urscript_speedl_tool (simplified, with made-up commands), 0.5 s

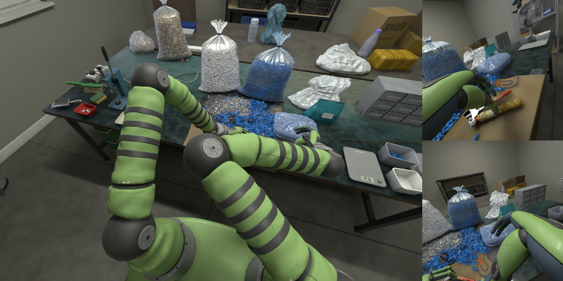R 339 576 455, -36 72 60, 78 -13 62, 100, tips 15 -16 143, 23 98 144, 6 98 143. L 161 779 574, 32 95 -1, -81 27 -53, 25, tips 15 -46 145, 25 -86 145, 6 -85 146. Camera 837, 0 79 61, 100 0 0

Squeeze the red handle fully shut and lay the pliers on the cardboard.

right: speedl(in_tool([-0.001, 0.000, -0.001, 0.00, 0.00, 0.00]), a=5)
right: rq_move(39)
right: set_thumb([0.000, 0.000, 0.000])
right: set_index([0.000, 0.000, 0.000])
right: set_middle([0.000, 0.000, 0.000])
left: speedl(in_tool([0.013, -0.020, -0.137, 0.00, 0.00, 0.00]), a=5)
left: rq_move(197)
left: set_thumb([0.000, 0.000, 0.000])
left: set_index([0.000, 0.000, 0.000])
left: set_middle([0.000, 0.000, 0.000])
